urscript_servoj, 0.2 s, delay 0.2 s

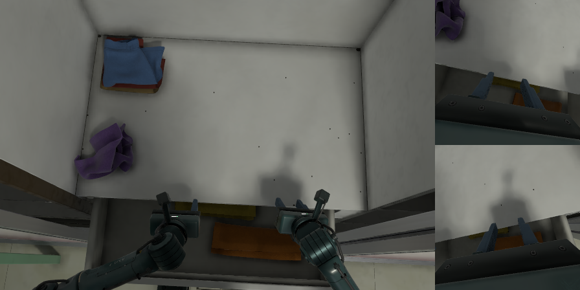R joints -3 29 -24 131 15 -82 42, 388 -171 854, 53 14 -84, -2 -98 -18, 44. L joints 14 30 -54 129 0 -91 61, 376 101 851, 58 -4 -81, 0 -100 5, 58. Torso joints 426. Base. Camera 237 15 1916, 27 0 -96, 5 -100 1
servoj([-0.0496, 0.5146, -0.4140, 2.2927, 0.2533, -1.4395, 0.7286]) # right
rq_move(152) # right
servoj([0.2398, 0.5179, -0.9421, 2.2531, -0.0086, -1.5820, 1.0635]) # left
rq_move(121) # left
set_torso([0.426])
set_base([0.000, 0.000, 0.0000])

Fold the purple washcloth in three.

servoj([0.0362, 0.4561, -0.3987, 2.2358, 0.2905, -1.3993, 0.7281]) # right
servoj([0.2742, 0.6052, -0.8536, 2.2604, 0.0834, -1.5606, 1.0078]) # left
